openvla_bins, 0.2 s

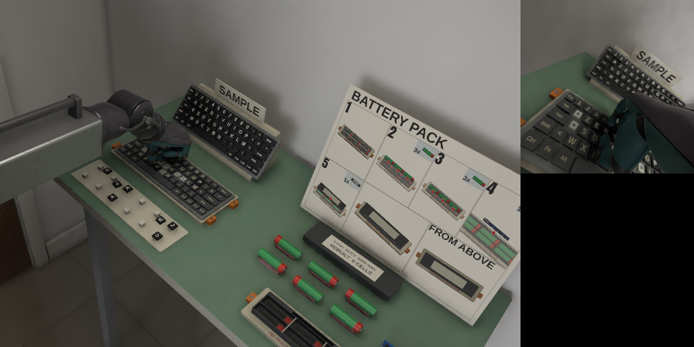R -220 -35 1206, -18 70 70, 69 -41 59, 3, tips 18 31 104, 18 64 105, 7 35 83, -9 31 75, -18 31 67. Base. Camera 811, 12 -73 -67

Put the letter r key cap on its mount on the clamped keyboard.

127 128 126 125 125 131 12 128 128 128 128 128 128 128 128 128 128 128 128 128 128 130 128 128 128
